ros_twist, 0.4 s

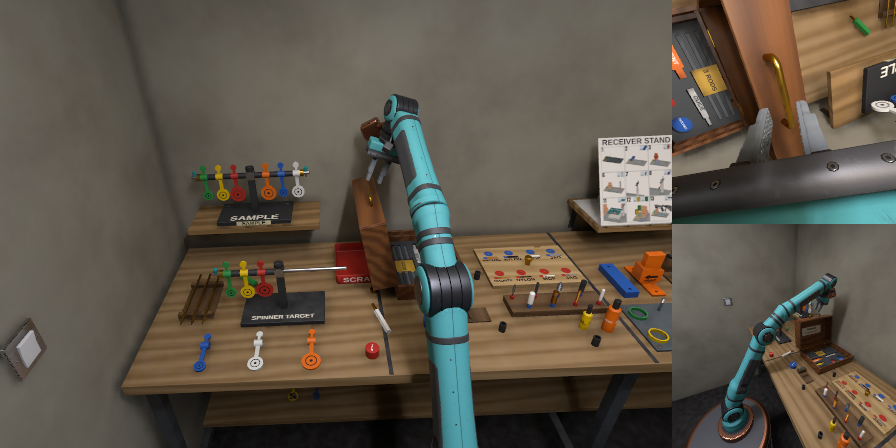R 784 -262 366, 16 30 -94, 45 82 34, 28. Base. Camera -215 453 939, 74 -42 -52, -51 -86 -4

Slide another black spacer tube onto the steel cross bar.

twist: {linear: {x: -0.001, y: 0.009, z: 0.002}, angular: {x: 0.00, y: 0.00, z: 0.00}}
gripper: {position: 0.028}
cmd_vel: {linear: {x: 0.000, y: 0.000}, angular: {z: 0.000}}
